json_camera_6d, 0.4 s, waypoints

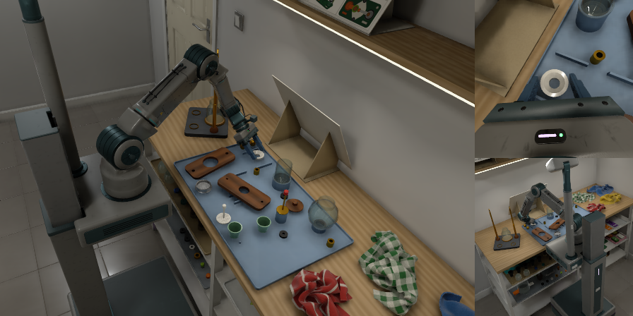R 87 -24 1622, 52 82 22, -51 51 -69, 62. Base. Camera 1024, 7 -78 -63
{"arm": {"position": [0.087, -0.024, 1.622], "rotation": [0.680, -0.251, -0.689, -0.512, 0.510, -0.691], "gripper": 0.062}, "base": [0.000, 0.000, 0.000]}

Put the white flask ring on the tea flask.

{"arm": {"position": [0.087, -0.025, 1.622], "rotation": [0.683, -0.256, -0.684, -0.501, 0.519, -0.693], "gripper": 0.054}, "base": [0.000, 0.000, 0.000]}
